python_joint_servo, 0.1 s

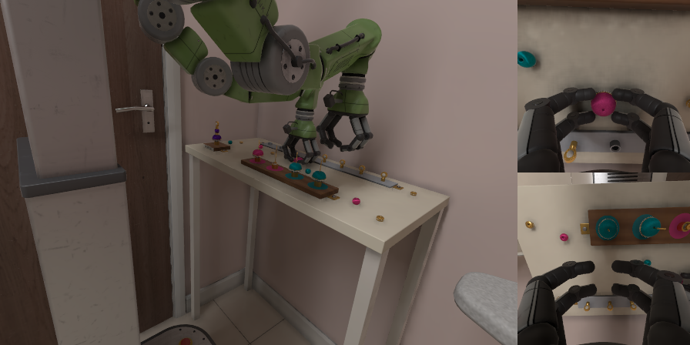R joints -6 -26 68 68 125 141 42, 445 -159 104, 0 0 -100, 1 100 0, 21, tips 19 -18 130, 18 18 131, -18 18 131, -18 -18 131. L joints -19 16 18 62 140 118 69, 532 44 0, -1 0 -100, 0 100 0, 20, tips 18 18 131, 18 -18 130, -18 -19 130, -18 19 131. Torso joints 835. Base. Camera -159 -523 257, 63 70 -32, 76 -65 7
right.servo_j([-0.106, -0.455, 1.181, 1.187, 2.184, 2.466, 0.727])
right.gripper.move(0.021)
right.move_thumb(0.019, -0.018, 0.130)
right.move_index(0.018, 0.018, 0.131)
right.move_middle(-0.018, 0.018, 0.131)
right.move_ring(-0.018, -0.018, 0.131)
left.servo_j([-0.328, 0.280, 0.307, 1.078, 2.450, 2.053, 1.204])
left.gripper.move(0.020)
left.move_thumb(0.018, 0.018, 0.131)
left.move_index(0.018, -0.018, 0.130)
left.move_middle(-0.018, -0.019, 0.130)
left.move_ring(-0.018, 0.019, 0.131)
torso.move(0.835)
base.move(0.000, 0.000, 0.000)

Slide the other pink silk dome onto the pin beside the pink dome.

right.move_thumb(0.019, -0.019, 0.131)
right.move_index(0.018, 0.019, 0.131)
left.servo_j([-0.328, 0.282, 0.300, 1.075, 2.458, 2.039, 1.211])
left.gripper.move(0.014)
left.move_thumb(0.018, 0.016, 0.131)
left.move_index(0.018, -0.013, 0.130)
left.move_middle(-0.018, -0.014, 0.130)
left.move_ring(-0.018, 0.014, 0.131)
